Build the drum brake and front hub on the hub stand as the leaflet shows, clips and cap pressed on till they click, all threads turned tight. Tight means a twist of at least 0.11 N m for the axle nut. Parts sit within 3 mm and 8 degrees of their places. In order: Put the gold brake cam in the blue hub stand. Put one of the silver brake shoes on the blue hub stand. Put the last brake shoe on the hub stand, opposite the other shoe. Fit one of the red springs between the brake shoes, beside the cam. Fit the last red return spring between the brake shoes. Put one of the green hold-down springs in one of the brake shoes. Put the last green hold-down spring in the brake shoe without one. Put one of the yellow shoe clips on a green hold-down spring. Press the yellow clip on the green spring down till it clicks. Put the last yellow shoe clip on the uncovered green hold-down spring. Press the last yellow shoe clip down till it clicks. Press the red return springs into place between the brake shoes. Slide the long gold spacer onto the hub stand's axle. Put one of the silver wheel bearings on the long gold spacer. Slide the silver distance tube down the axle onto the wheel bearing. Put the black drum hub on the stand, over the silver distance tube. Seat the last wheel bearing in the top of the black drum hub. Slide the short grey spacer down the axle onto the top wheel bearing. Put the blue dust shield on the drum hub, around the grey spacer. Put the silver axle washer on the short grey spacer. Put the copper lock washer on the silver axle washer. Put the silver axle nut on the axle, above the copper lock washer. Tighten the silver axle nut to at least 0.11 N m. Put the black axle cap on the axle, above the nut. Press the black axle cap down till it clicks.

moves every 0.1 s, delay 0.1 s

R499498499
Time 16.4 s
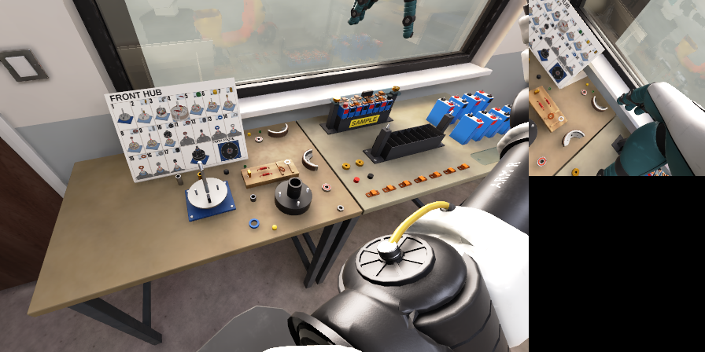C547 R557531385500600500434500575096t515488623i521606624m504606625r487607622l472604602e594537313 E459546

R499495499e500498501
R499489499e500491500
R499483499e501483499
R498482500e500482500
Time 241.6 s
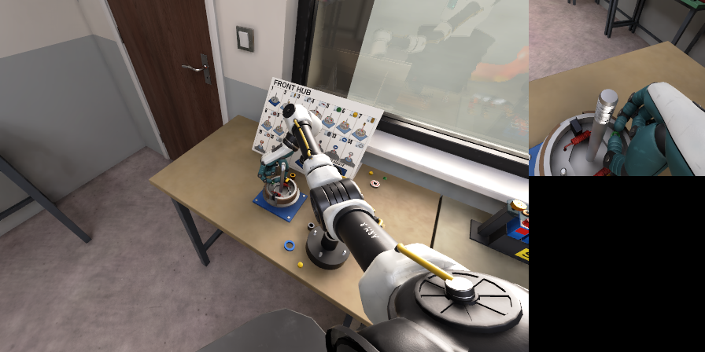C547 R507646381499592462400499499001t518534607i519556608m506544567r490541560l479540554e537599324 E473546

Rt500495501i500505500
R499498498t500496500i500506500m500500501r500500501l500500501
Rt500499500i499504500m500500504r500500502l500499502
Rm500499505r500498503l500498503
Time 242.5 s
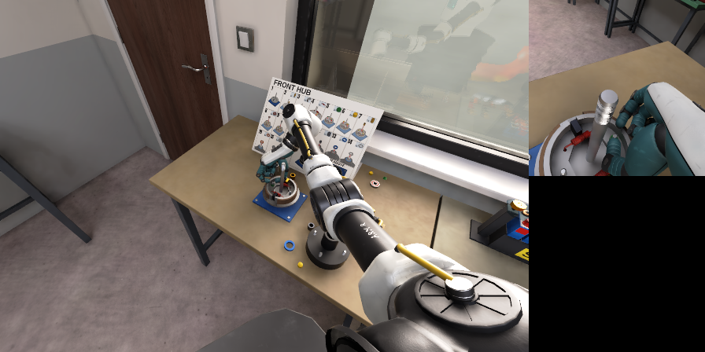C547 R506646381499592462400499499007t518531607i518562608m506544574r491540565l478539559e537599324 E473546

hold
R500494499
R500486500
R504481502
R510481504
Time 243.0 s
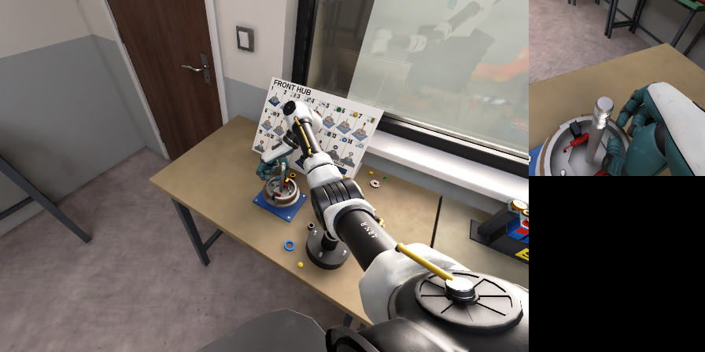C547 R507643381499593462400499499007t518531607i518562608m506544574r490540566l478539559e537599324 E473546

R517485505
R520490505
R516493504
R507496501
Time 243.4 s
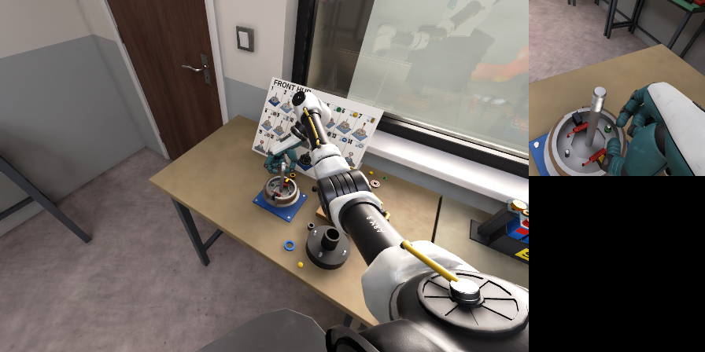C547 R514638384499592462400499499007t518531607i518562608m506544574r490540566l478539559e540595326 E473546

hold
R499498498500500500500
hold
hold
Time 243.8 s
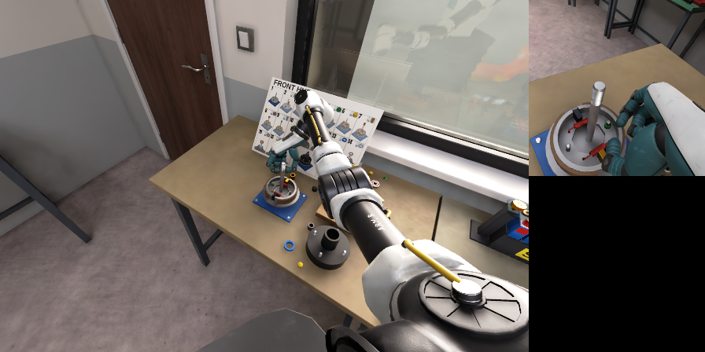C547 R515638385499592462400498499007t518531607i518562608m506544574r490540566l478539559e541593327 E473546

Rt499500501i499501503
Rt500493508i498510511
Rt501480516i497526517
Rt500468516i497534513
Rt499469508i499528504
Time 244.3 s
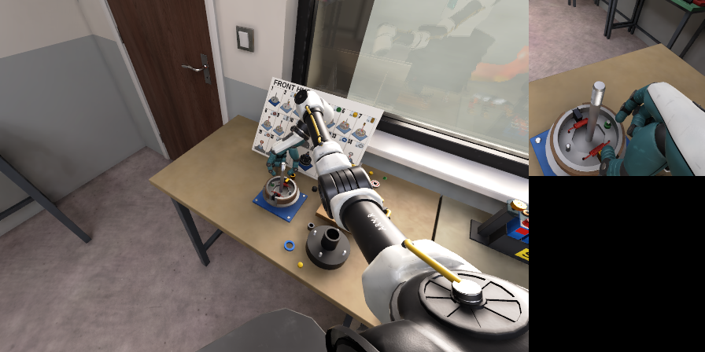C547 R515638385499592462400498499030t518518620i515582624m506544574r490540566l478539559e541593327 E473546

Rt498477500i501514499
Rt497488498i501507498
Rt498494499
hold
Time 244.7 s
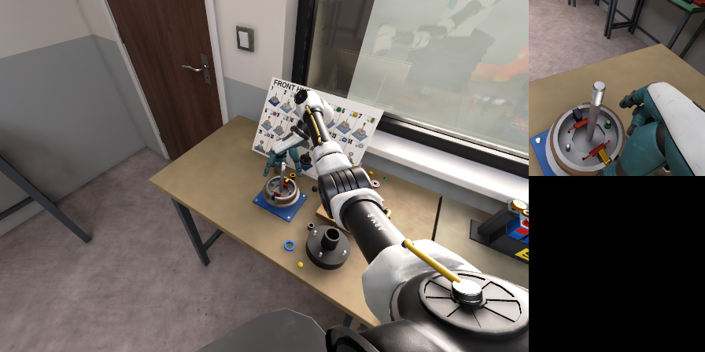C547 R515638385499592462400498499070t516489623i515604624m506544574r490540566l478539559e541593327 E473546

hold
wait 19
R506498498500509500500t500516501i500482502
R512498497499518500500
R517498496499524501500t500513500i500486500
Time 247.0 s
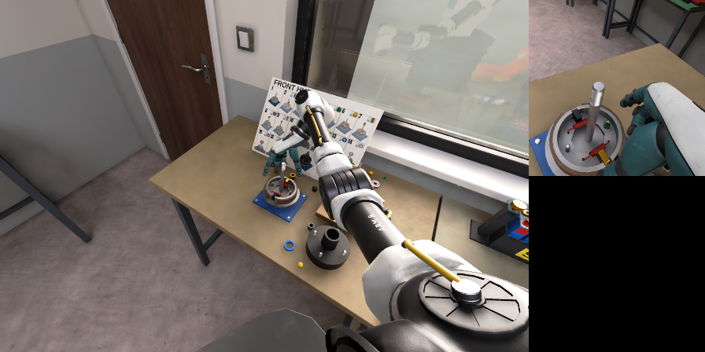C547 R515638385497592462400499503065t515492624i515601625m506544574r490540566l478539559e543595326 E473546

R518498496499527502500t500511500i500489500
R518498496499528502500t500514500i500488500
R518498496499529502500t500514500i500487500
R517498496499529502500t500511500i500488500
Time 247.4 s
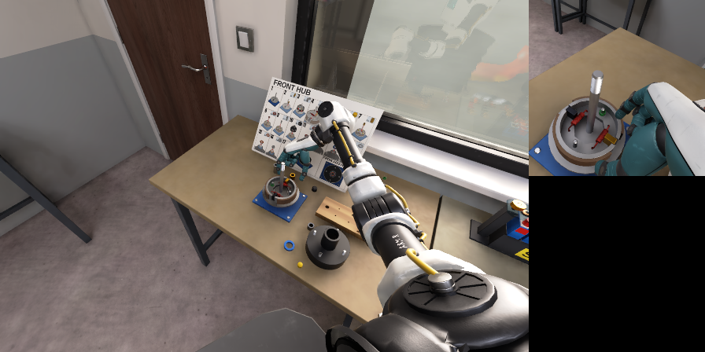C547 R522638384482592464408498539036t515511624i515581626m506544574r490540566l478539559e562603315 E473546

R517499496499528502500t500509500i500488500
R517499496500528502500t500508500i500495500
R518498496500529502500t500502500
R518498495500529502500t501506499i501491498m500500499r500500499
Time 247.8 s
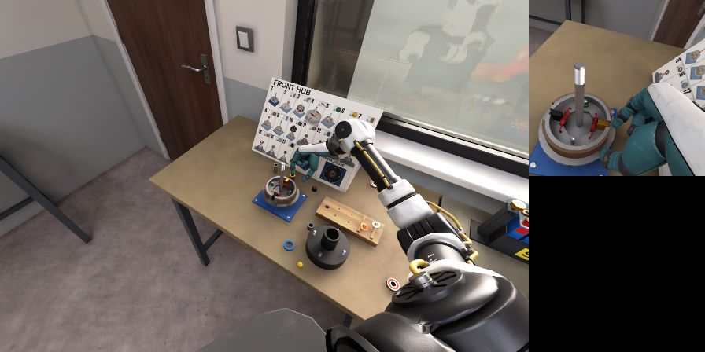C547 R529638383467591474432496573016t515524625i515567626m507544574r490540566l478539559e583603302 E473546

R517498495500529502500t500504500i500498500m500500501r501500500
R515499496500527502500t501509498i501492498m500500499r500500499
R514499497501526502500t499501501i499503501m500500501r500500501
R514499497501526502500
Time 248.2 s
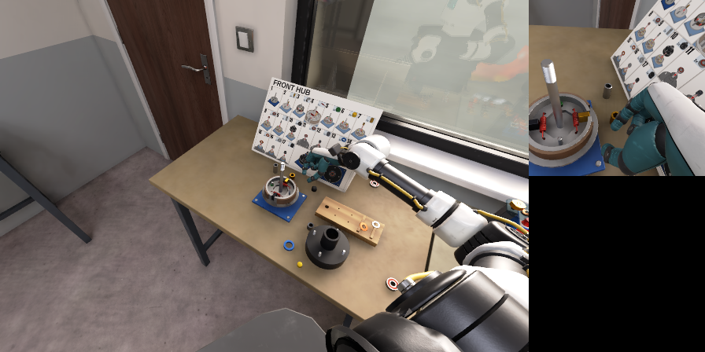C547 R536638383457590490467495594008t516530624i516562625m507544574r490540566l478539559e599592291 E473546

R513498496500525502500t499497501i499504501
R513498496500525502500
R513499496501527501500
R514499496501528501500
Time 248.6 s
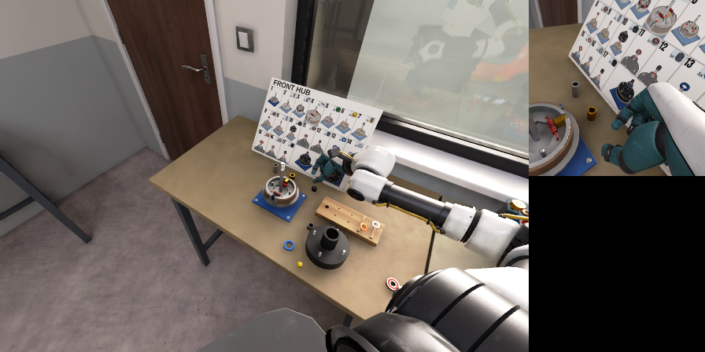C547 R542638382455589507503494600010t515529625i515565625m507544575r490540566l478539559e606584286 E473546

R514498496502528502500
R515498497502528501500
R515499497502529501500
R514499497501529501500
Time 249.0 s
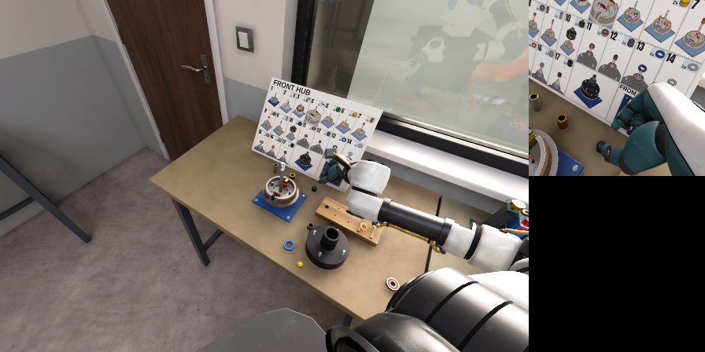C547 R550637381461588529547492588011t515529625i515565625m507544575r490540566l478539559e604594279 E473546

R514499497501529500500
R514500497501529500500
R515501497502529500500
R521505496502527501500
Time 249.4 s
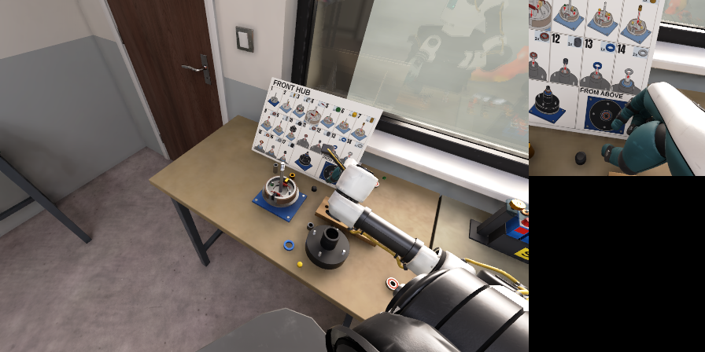C547 R556637380474586543576491565011t515529625i515565625m507544575r490540566l478539559e593609276 E473546

R533512494501526502500
R543518493501523503500
R548520492502522504500
R549519496502520504500
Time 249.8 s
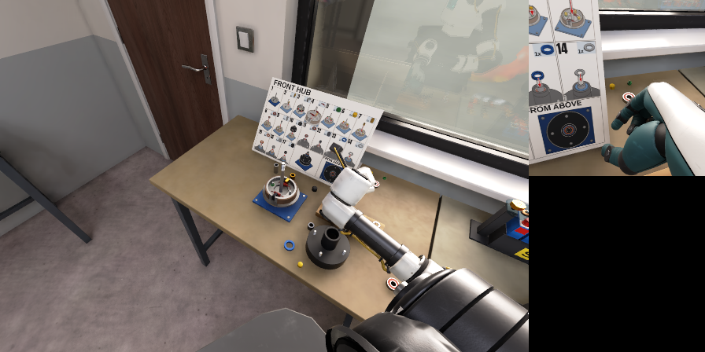C547 R570642378489585552594493533011t515529625i515565625m507544575r490540566l478539559e590613275 E473546

R548515504501515503500
R547511513499509502500
R546507521498502502500
R547506526497499502500
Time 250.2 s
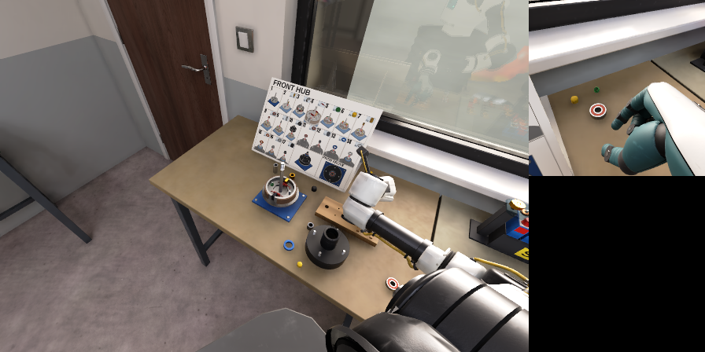C547 R591649380496584555599497512011t515529625i515565625m507544575r490540566l478539559e598603277 E473546

R546505528496498502500
R541503525497498501500
R531502519498498501500
R520501512
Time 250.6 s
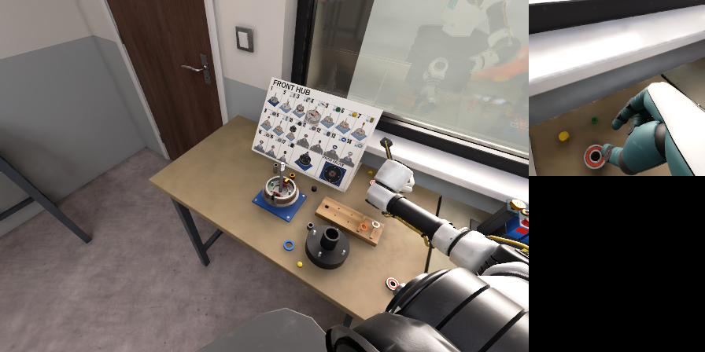C547 R610652391492586551599501513011t515529625i515565625m507544575r490540566l478539559e600596284 E473546

R507500505499499500500
hold
R499498499
R499498499
